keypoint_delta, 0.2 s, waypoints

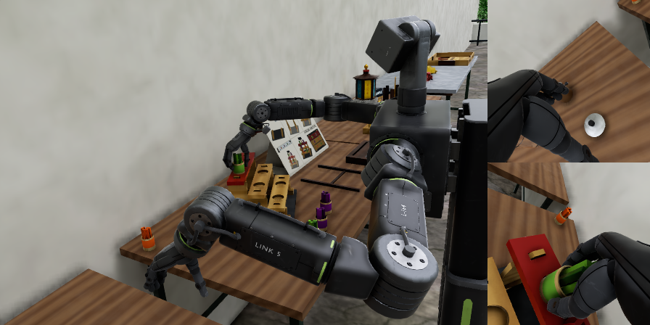R -67 520 1317, 0 100 0, -93 0 -36, 38, tips 13 12 105, 18 63 105, 3 63 105, -10 57 102, -23 59 92. L -161 477 620, 0 100 0, 91 0 -42, 81, tips 13 10 103, 18 -89 104, 3 -90 105, -11 -90 102, -24 -88 86. Base. Camera 728, -3 36 93, 100 9 0

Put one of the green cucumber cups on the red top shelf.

R500495500511499504488499496t500493500i500509500m500509500r500511500l500513500 L500500500500500500500500500
